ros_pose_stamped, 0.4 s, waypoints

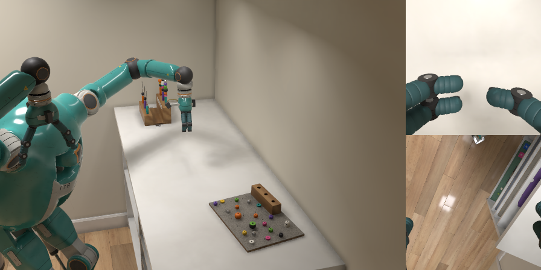R 278 -283 1167, -1 0 -100, 47 88 0, 126, tips 0 -75 146, 12 74 147, -12 74 147. L 447 409 948, 6 -10 -99, -41 91 -11, 22, tips 0 21 129, 12 -18 130, -12 -18 130. Base. Camera 1034 -1270 1772, -26 86 -43, 96 29 0
right_pose: {position: {x: 0.2782, y: -0.2833, z: 1.1666}, orientation: {x: -0.243, y: -0.970, z: 0.001, w: 0.003}}
right_gripper: {position: 0.1261}
right_thumb: {thumb_x: 0.0000, thumb_y: -0.0749, thumb_z: 0.1456}
right_index: {index_x: 0.0115, index_y: 0.0736, index_z: 0.1467}
right_middle: {middle_x: -0.0115, middle_y: 0.0736, middle_z: 0.1467}
left_pose: {position: {x: 0.4469, y: 0.4095, z: 0.9485}, orientation: {x: -0.210, y: 0.976, z: -0.054, w: 0.018}}
left_gripper: {position: 0.0218}
left_thumb: {thumb_x: 0.0000, thumb_y: 0.0211, thumb_z: 0.1292}
left_index: {index_x: 0.0115, index_y: -0.0176, index_z: 0.1300}
left_middle: {middle_x: -0.0115, middle_y: -0.0181, middle_z: 0.1303}
base: {forward: 0.0000, left: 0.0000, turn_left: 0.000}

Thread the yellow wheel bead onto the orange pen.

right_pose: {position: {x: 0.2783, y: -0.2840, z: 1.1661}, orientation: {x: -0.243, y: -0.970, z: 0.001, w: 0.003}}
left_pose: {position: {x: 0.5448, y: 0.2988, z: 0.9114}, orientation: {x: -0.243, y: 0.967, z: -0.072, w: 0.019}}
left_gripper: {position: 0.0215}
left_thumb: {thumb_x: 0.0000, thumb_y: 0.0199, thumb_z: 0.1294}
left_index: {index_x: 0.0115, index_y: -0.0183, index_z: 0.1303}
left_middle: {middle_x: -0.0115, middle_y: -0.0189, middle_z: 0.1305}
base: {forward: 0.0000, left: 0.0001, turn_left: 0.000}
